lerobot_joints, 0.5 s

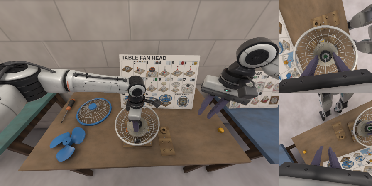R joints 82 67 -68 120 95 -105 86, 380 -300 229, 0 0 -100, 55 84 0, 26. L joints 92 12 -103 96 91 -77 163, 412 0 106, 0 0 -100, -99 17 0, 62. Torso joints 398. Base. Camera 153 -3 573, 73 -3 -68, -4 -100 0
{"right_j1.pos": 82.0, "right_j2.pos": 66.7, "right_j3.pos": -67.8, "right_j4.pos": 119.5, "right_j5.pos": 94.6, "right_j6.pos": -104.6, "right_j7.pos": 85.9, "right_grip.pos": 20, "left_j1.pos": 92.4, "left_j2.pos": 12.1, "left_j3.pos": -103.3, "left_j4.pos": 95.8, "left_j5.pos": 91.1, "left_j6.pos": -77.1, "left_j7.pos": 163.3, "left_grip.pos": 48, "t1.pos": 398.3, "forward.pos": 0.0, "left.pos": 0.0, "turn_left.pos": 0.0}

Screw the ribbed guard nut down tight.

{"right_j1.pos": 82.0, "right_j2.pos": 66.7, "right_j3.pos": -67.8, "right_j4.pos": 119.6, "right_j5.pos": 94.6, "right_j6.pos": -104.6, "right_j7.pos": 85.9, "right_grip.pos": 20, "left_j1.pos": 92.6, "left_j2.pos": 12.2, "left_j3.pos": -103.4, "left_j4.pos": 96.4, "left_j5.pos": 90.6, "left_j6.pos": -77.0, "left_j7.pos": 164.0, "left_grip.pos": 32, "t1.pos": 398.3, "forward.pos": 0.0, "left.pos": 0.0, "turn_left.pos": 0.0}
